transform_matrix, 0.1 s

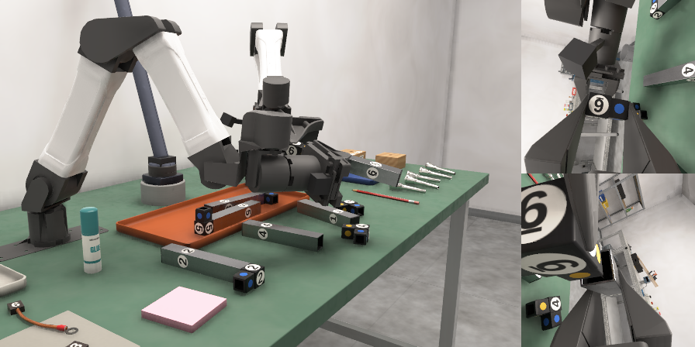R 434 54 938, 40 91 -8, 25 -3 97, 25. L 335 26 946, 86 -45 -25, -26 3 -96, 46. Camera 868 -680 1103, -63 74 -22, 76 65 1
right matrix: -0.882 0.255 0.397 0.434 0.405 -0.025 0.914 0.054 0.243 0.967 -0.081 0.938; gripper: 0.025
left matrix: -0.445 -0.265 0.855 0.335 -0.891 0.031 -0.454 0.026 0.093 -0.964 -0.250 0.946; gripper: 0.046

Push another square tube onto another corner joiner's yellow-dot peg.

right matrix: -0.882 0.254 0.397 0.433 0.404 -0.025 0.914 0.055 0.242 0.967 -0.080 0.938; gripper: 0.015
left matrix: -0.436 -0.263 0.861 0.337 -0.895 0.031 -0.444 0.028 0.091 -0.964 -0.249 0.946; gripper: 0.036
